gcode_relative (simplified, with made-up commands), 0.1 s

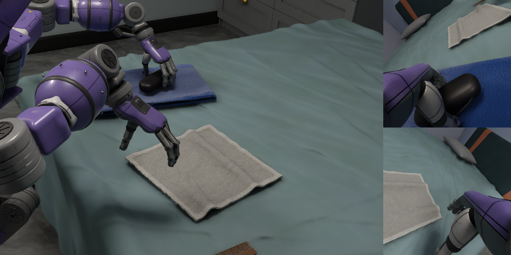R 589 79 155, 0 0 -100, 100 0 0, 96, tips 15 -12 123, 21 106 124, 4 106 125, -13 107 122. L 428 613 46, 0 0 -100, -94 33 0, 63, tips 16 -8 124, 21 -85 125, 4 -86 125, -12 -87 122. Camera 875 -737 767, -19 82 -54, 97 26 5

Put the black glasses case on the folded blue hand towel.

T1 G91 G1 X0.0 Y-0.1 Z0.0
T2 G91 G1 X0.5 Y-0.1 Z-0.6 A0.0 B0.0 C0.0 S47.9
